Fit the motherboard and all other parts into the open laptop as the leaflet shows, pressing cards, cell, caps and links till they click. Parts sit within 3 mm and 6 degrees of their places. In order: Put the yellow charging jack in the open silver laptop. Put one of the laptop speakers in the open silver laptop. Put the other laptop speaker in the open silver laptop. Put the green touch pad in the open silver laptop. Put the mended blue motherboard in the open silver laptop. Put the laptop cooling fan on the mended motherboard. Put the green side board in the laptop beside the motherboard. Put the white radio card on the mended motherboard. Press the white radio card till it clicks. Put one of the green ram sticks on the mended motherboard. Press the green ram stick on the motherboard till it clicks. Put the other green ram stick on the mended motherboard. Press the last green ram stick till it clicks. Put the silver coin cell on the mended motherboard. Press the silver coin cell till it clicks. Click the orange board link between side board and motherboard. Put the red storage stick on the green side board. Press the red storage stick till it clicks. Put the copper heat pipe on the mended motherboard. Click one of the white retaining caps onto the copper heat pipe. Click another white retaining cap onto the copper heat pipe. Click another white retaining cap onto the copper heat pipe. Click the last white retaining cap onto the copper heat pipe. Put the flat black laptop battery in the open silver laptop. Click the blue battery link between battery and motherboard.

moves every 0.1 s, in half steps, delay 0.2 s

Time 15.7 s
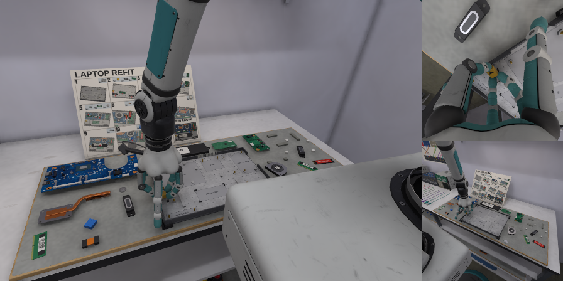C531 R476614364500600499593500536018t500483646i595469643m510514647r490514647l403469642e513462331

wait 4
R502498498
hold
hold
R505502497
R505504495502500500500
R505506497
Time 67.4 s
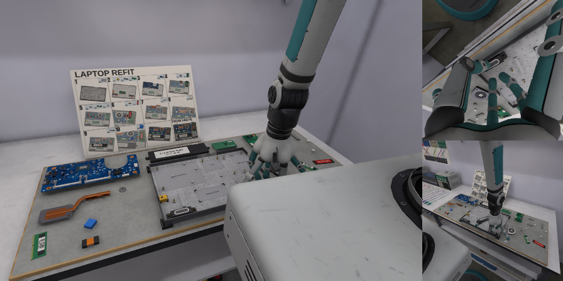C531 R546609375498600501461498592026t500479647i613463629m512517646r488517647l387463629e554450343

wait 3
R498488512t500497500m502503500r498503500
R489476527t500493500m504506500r496506500
R479474553t500490500m506508500r494508500
R469478574500502500500t500489500m507510500r493510500
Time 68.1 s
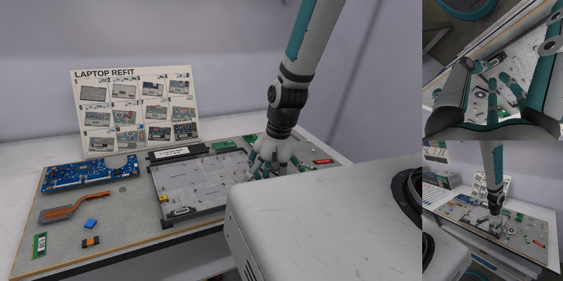C531 R546609376498600502461498592027t500478647i613463629m512517646r487517647l387463629e554450343

R463484589t500491500r494508500
R462488593498502498500t500495500
R462494595
R462496595m501501500
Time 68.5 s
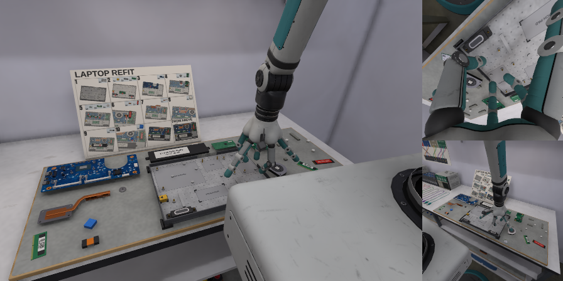C531 R539604391498600501462498593051t500466647i613463629m519527646r481527647l387463629e552451344

R460500595
R462502595
R462506595500502500500
R462510593
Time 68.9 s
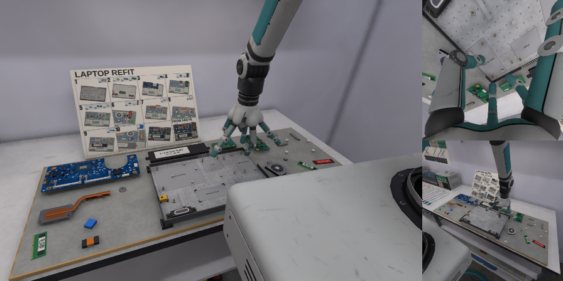C531 R531603411500600500463500593056t500464647i613463629m521529646r479529647l387463629e548460351

R466516581
R473518564
R482518544
R491516527
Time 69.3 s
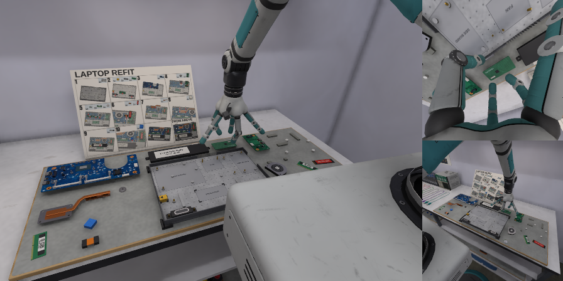C531 R522606431500600499464501593056t500464647i613463629m521529646r479529647l387463629e544474359

R498512512
R499508504
hold
R502500498
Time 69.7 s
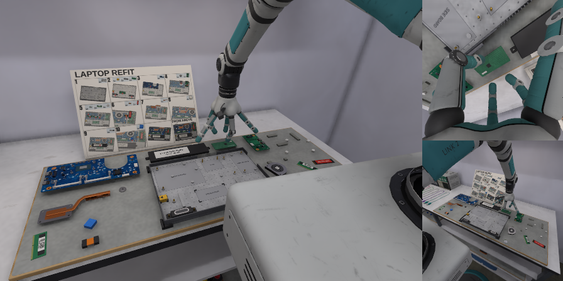C531 R519610438500600500464500593056t500464647i613463629m521529646r479529647l387463629e543482363

hold
hold
hold
hold
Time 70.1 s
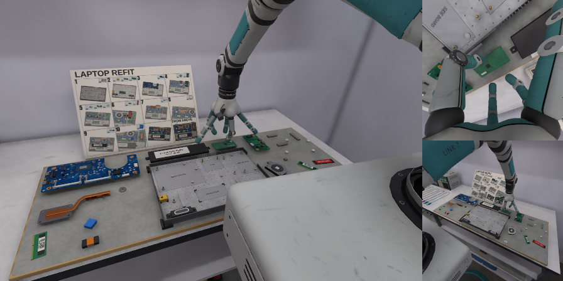C531 R519611438500600500464500593056t500464647i613463629m521529646r479529647l387463629e542482363

hold
R506510499
R508522499
R508528499
R506524501
R504520501
R502516498
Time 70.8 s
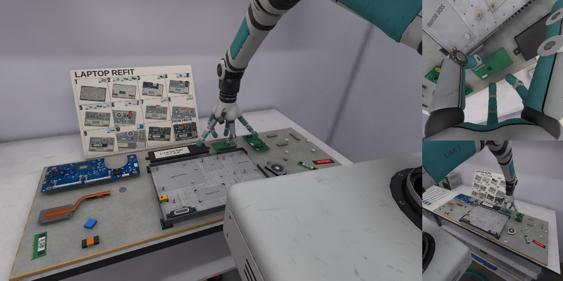C531 R520615438500600500464500593056t500464647i613463629m521529646r479529647l387463629e543485364

R502510498
R502506498
hold
hold
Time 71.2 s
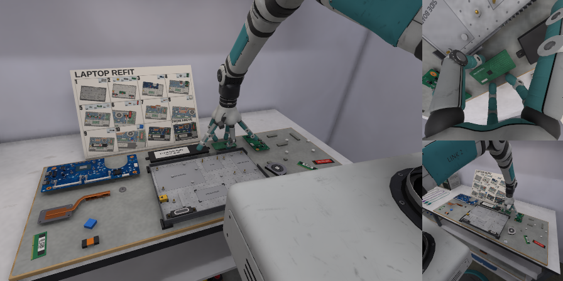C531 R521618438500600500464500593056t500464647i613463629m521529646r479529647l387463629e543488365

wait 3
Rt500504500m499498500r502497500
Rt500507500m496495500r504494500
Rt500510500m494492500r506492500
Rt500511500m493491500r507490500
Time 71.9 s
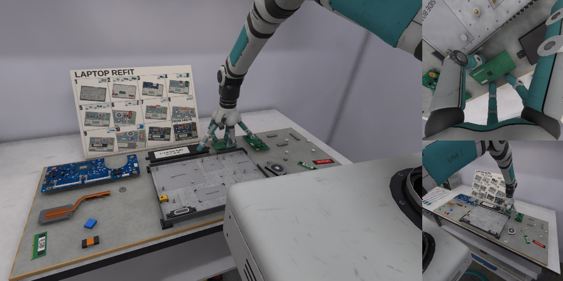C531 R521619438500600500464500593053t500466647i613463629m521528646r479528647l387463629e543488365

Rt500501500r503496500
Rt500503498i499501501m500499499r501498498
Rt500510496i495502504m497494497r504493496l503501503
Ri494502505r505493497l506502505
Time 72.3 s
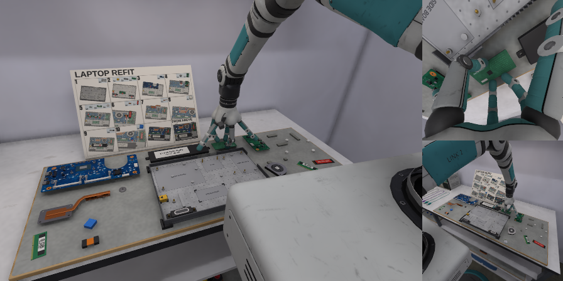C531 R521618439500600500464500593038t500472647i613463629m515522647r484522648l387463629e543488365

Rt500509497i494502505m496494497r505493497l507503506
Rt500509496i494502505m496493497r505492497l506502505
Ri494502505m495493497l506502505
Ri494502504l506502505
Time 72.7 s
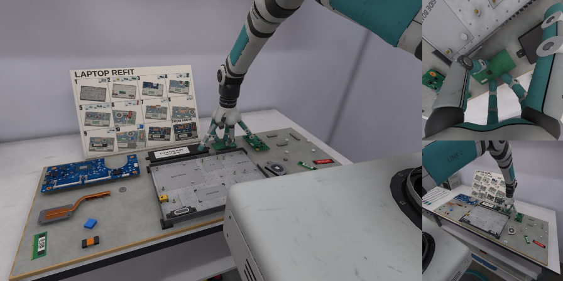C531 R521618439500600500464500593035t500476646i607465634m515522646r485521646l393465635e543488365

Ri494502504l506502504
R502498498i494502504
R502494498i493502504
R502486498i493502504l504501502
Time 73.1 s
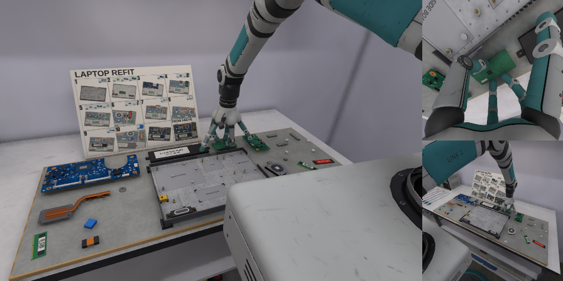C531 R521618439500600500464500593035t500476646i600468639m515521646r485521647l400468640e543488365

R501480496i494502503l506502503
R501476496i495502503
R502476498l506502503
R502478500l505502502
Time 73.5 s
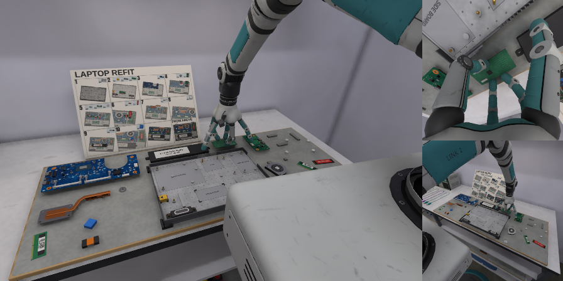C531 R521616438500600500464500593035t500475646i592470644m515521647r485521647l405469642e543486365

R502482500
R502486498
R502492498
hold
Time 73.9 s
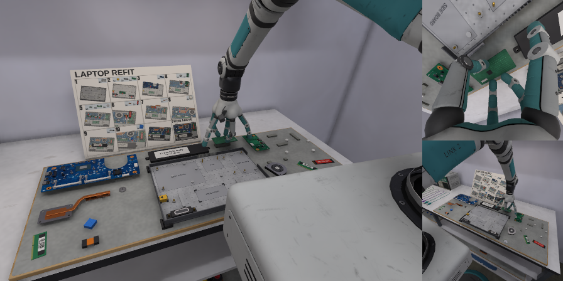C531 R521612438500600500464500593035t500475646i590471645m515521647r485521647l411471645e543483364

hold
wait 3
R498488486
R495478469
R491472444
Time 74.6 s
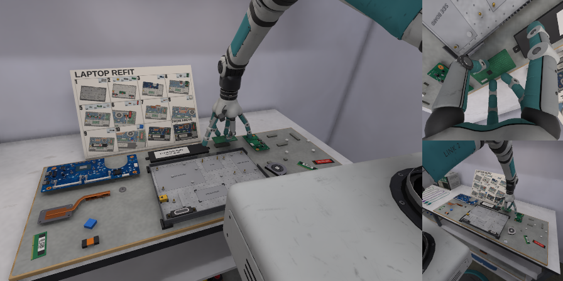C531 R521612438500600500464500593035t500475646i590471645m515521647r485521647l411471645e543483364

R489476419
R486482404
R483488400
R483494398
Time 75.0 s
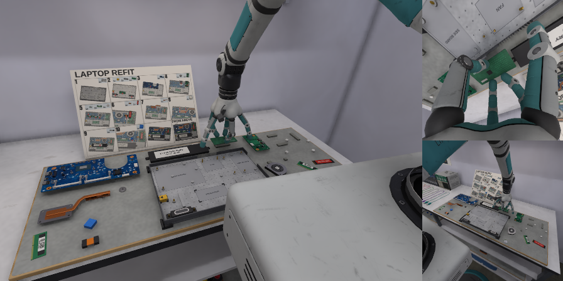C531 R519607428500600501464499593035t500475646i590471645m515521646r485521647l411471645e542472358

R483498398498500500500
R483502398
R483504398
R485508398
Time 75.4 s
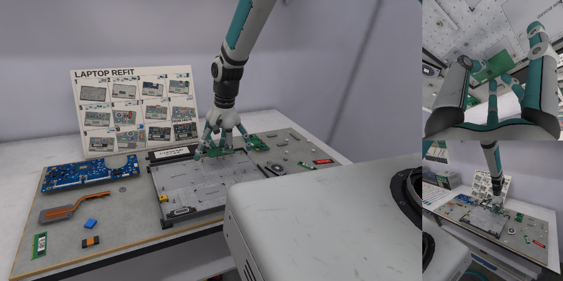C531 R514606406500600501464500593035t500475646i590471645m515521646r485521647l411471645e539461349

R484512402
R486518414
R489522431
R496522455
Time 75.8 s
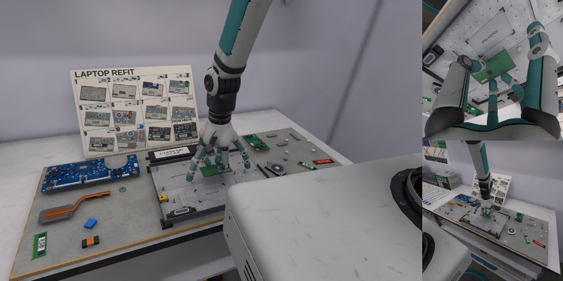C531 R510608385500600500464500593035t500475646i590471645m515521646r485521647l411471645e534456342

R498520473
R500514488
R501508492
hold
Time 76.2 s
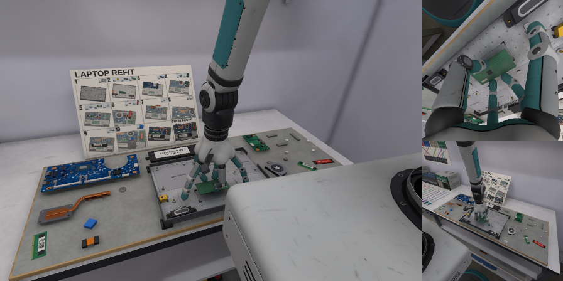C531 R509613374500600500464500593035t500475646i590471645m515521646r485521647l411471645e531456340

R502500498
hold
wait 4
R502502500
R502506500500502500500
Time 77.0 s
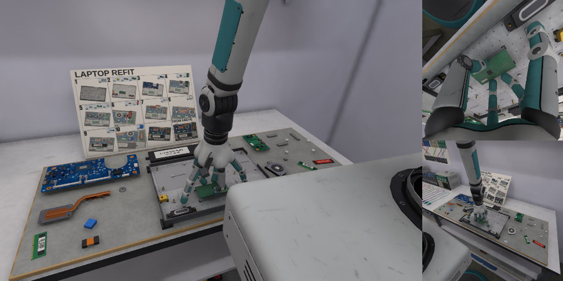C531 R508614373500600500464500593035t500475646i590471645m515521646r485521647l411471645e530457341

R502508500
R502508500
R502506498
R504506499
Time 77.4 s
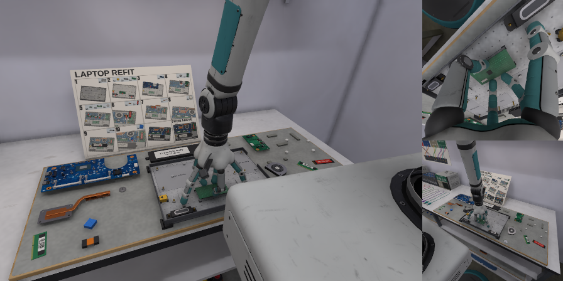C531 R508616374500600500464500593035t500475646i590471645m515521646r485521647l411471645e530458342

R502506498
R502506498
hold
hold
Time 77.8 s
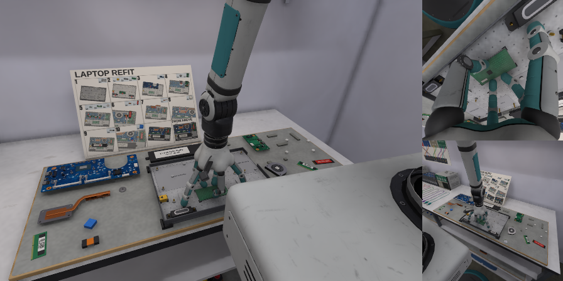C531 R509617374500600500465500593035t500475646i590471645m515521646r486521647l411471645e529460343

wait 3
R502500498t500508496i502499499m497495497r504494497l499499500
R502498498t500502499i505498498m500499499r500499499l490497495
R502496498t500494500i513496492m504504500r496504500l485495492
R502494498t500491500i520494486m505506500r495506500l482494488
R502486498t500491500m505507500r494507500l486495489
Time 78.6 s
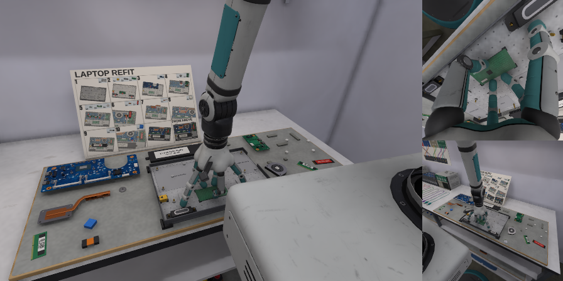C531 R509617374500600500465500593035t500475646i593470644m515521646r486521646l406470643e529460343

R502480498t500495500i511496491m503504500r497504500l490497491
R502478498t500499500i506498495l494498495
R502478498
R502482500
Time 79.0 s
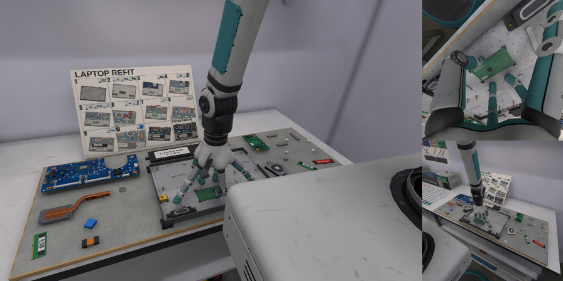C531 R509615373500600500464500593051t500466646i611464631m520527646r480527646l390464631e530458341

R502488498
hold
R502496498
hold
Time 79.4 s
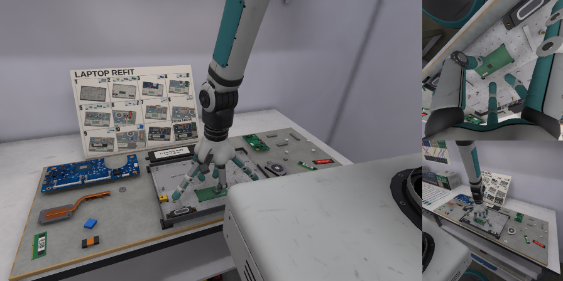C531 R509612373500600500465500593051t500466646i613463629m520527646r480527646l387463629e531456340

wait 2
R502488498
R502476498
R502472498
R502478500
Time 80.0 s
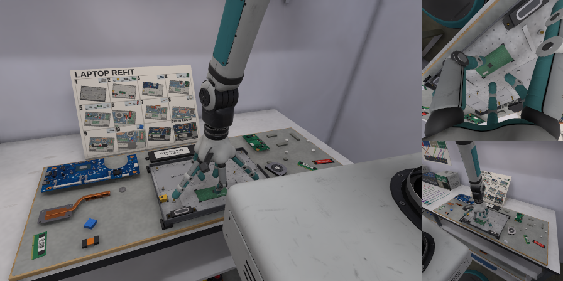C531 R509610373500600500465500593051t500466646i613463629m520527646r480527646l387463629e531455339

R502488500
hold
hold
B500504500
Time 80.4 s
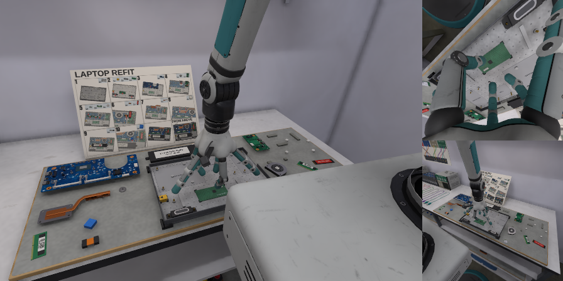C531 R509607373500600500465500593051t500466646i613463629m520527646r480527646l387463629e533452337

B499514500
R498498498 B498525500
B497529500
B498523500
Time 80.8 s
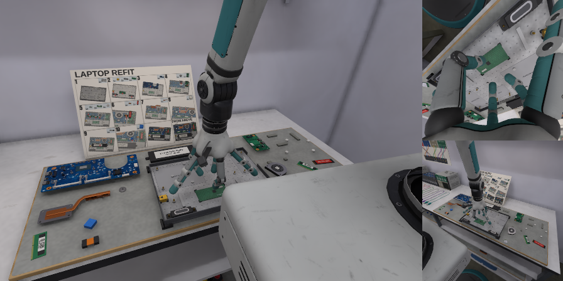C531 R506607373500600500465500594051t500466646i613463629m520527646r480527646l387463629e531452336

hold
R510498502500500500500
hold
hold
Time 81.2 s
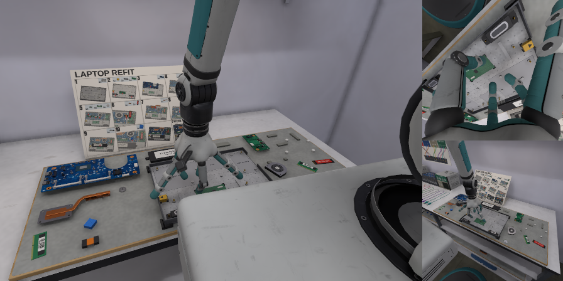C531 R497607369501600500464500593051t500466646i613463629m520527646r480527646l387463629e522452332

hold
hold
hold
hold
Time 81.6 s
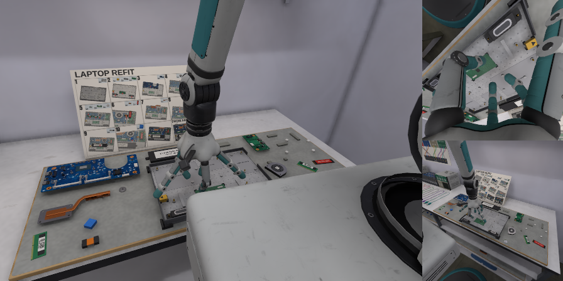C531 R498607369501600500465500593051t500466646i613463629m520527646r480527646l387463629e522452333

R491488503t500498500m501501500r499501500
R477480504t500495500m503504500r497504500
R454478510t500492500m505507500r495507500
R436480516t500490500m506509500r494509500
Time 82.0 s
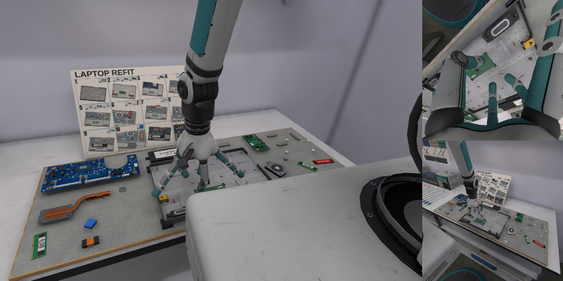C531 R497605370501600500464500593052t500466646i613463629m520528646r480528646l387463629e522452332

R422484519t500489500m507509500r493509500
R415488520t500488500m507510500r493510500
R413490522t500488500m507510500r493510500
R413492524t500489500m507510500r493510500
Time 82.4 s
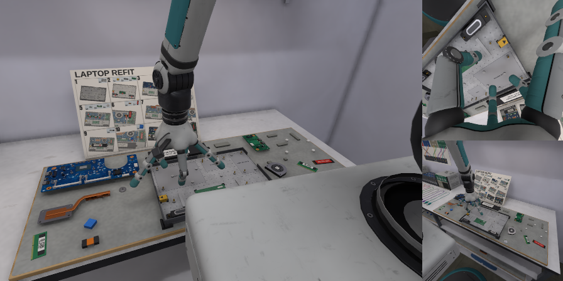C531 R482602374501600500465500594076t500454646i613463629m527537646r473537646l387463629e517453330

R411494521t500489500m507510500r493510500
R411498521t500489500m507510500r493510500
R411498521t500488500m507510500r493510500
R413500522t500488500m507510500r493510500
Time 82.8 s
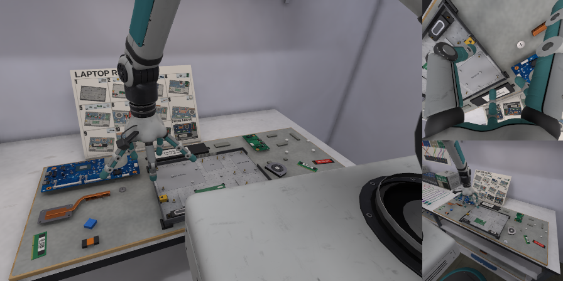C531 R463601379501600500465501593103t500440647i613463629m535548646r465548647l387463629e509459331

R413502522t500488500m507510500r493510500
R413504522t500491500m506508500r494508500
R411506521t500495500
R413508522r498502500
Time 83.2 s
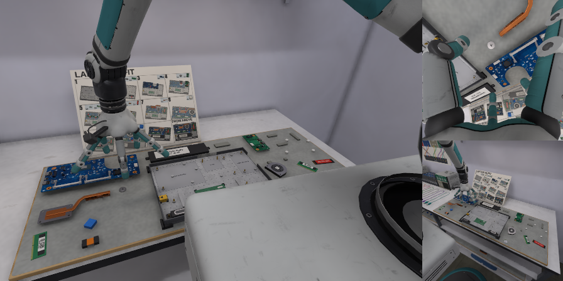C531 R443601384501600500465501593132t500425647i613463629m543560647r457560647l387463629e500469332

R417514520
R421516521
R434520517
R449520512
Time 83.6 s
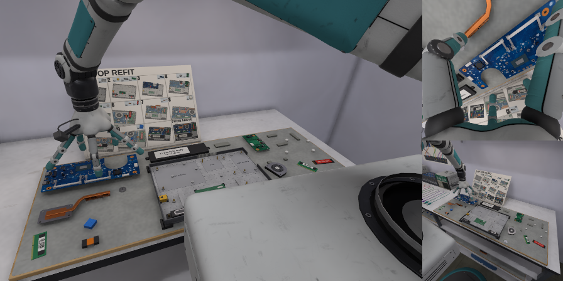C531 R425604388501600499465501593140t500422647i613463629m546563647r454563647l387463629e492485334

R470520507
R485516504
R496510501
R500506500502500502500
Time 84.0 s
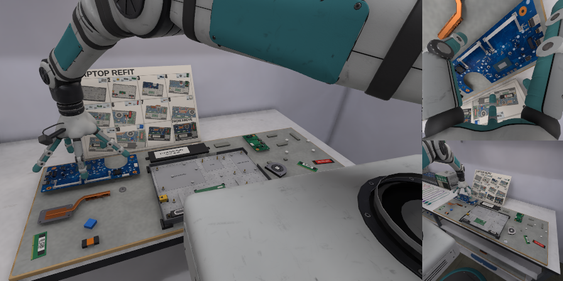C531 R415609391501600500465501593140t500422647i613464629m546563647r454563647l387463629e487501334

hold
R502498498
hold
hold
hold
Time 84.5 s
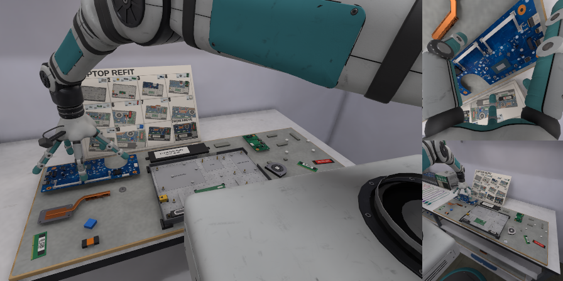C531 R414610391500600500465500593140t500422647i613464629m546563647r454563647l387463629e487503335

hold
R503496496
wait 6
R502510498
R503522496500500502500
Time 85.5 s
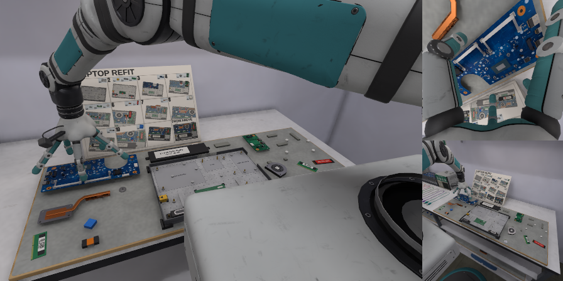C531 R414610391500600500465500593140t500422647i613464629m546563647r454563647l387463629e487503334

R501526496
R501524496
R503520496
R502516498
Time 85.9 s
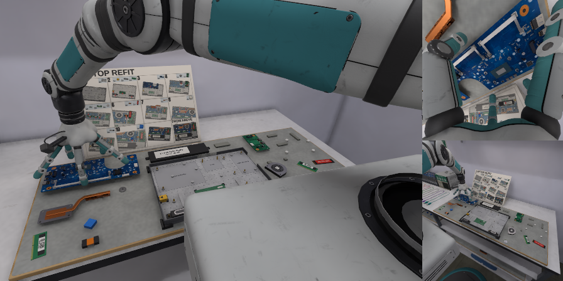C531 R414615391500600500465500594140t500422647i613464629m546563647r454563647l387463629e486506335

R504510499
R504504499
R502500498
hold
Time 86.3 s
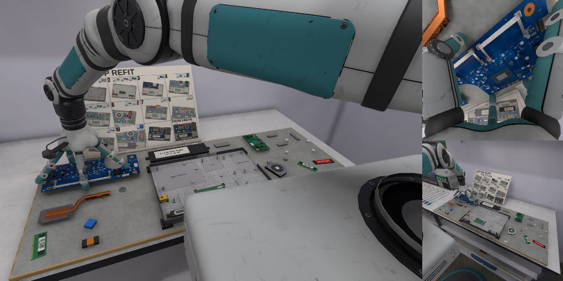C531 R414619391500600500465500593140t500422647i613464629m546563647r454563647l387463629e486509335

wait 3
Rt500509502m496495501r504495501
hold
Rt500509502
Rt500506501m497495501r503495501
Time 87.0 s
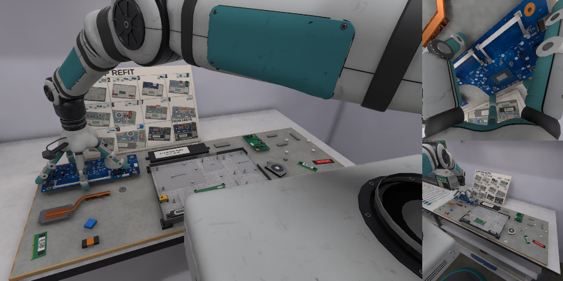C531 R414619391499600500465500593138t500423647i613464629m546563647r455563647l387463629e486510335

Rt500506501m497495501r503495501
Rm497495501r503495501
Rr502496500
Rt500506500r501496500
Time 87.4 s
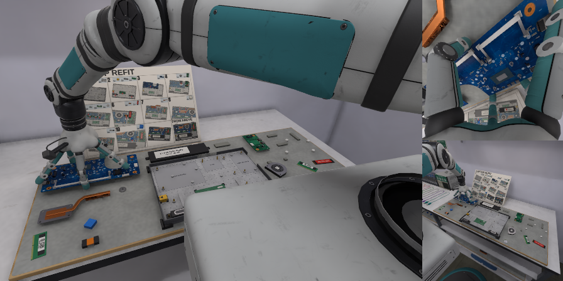C531 R414619391499600500465500593127t500430649i613464629m542558648r458559648l387463629e486510335

Rm499496500
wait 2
R502496498
R502492498
R502488498
R504482499
R504478499
